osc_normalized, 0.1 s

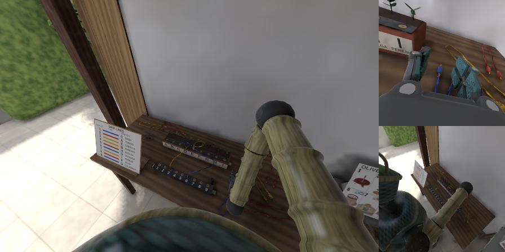R 626 -106 57, 94 -3 -34, -4 -100 -1, 60. Base. Head 23 42. Camera 127 34 863, 69 29 -67, 39 -92 0

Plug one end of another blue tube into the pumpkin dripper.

[0.000, 0.000, 0.000, 0.000, 0.000, 0.000, -0.07, 0.000, 0.000, 0.000, 0.000, 0.000]
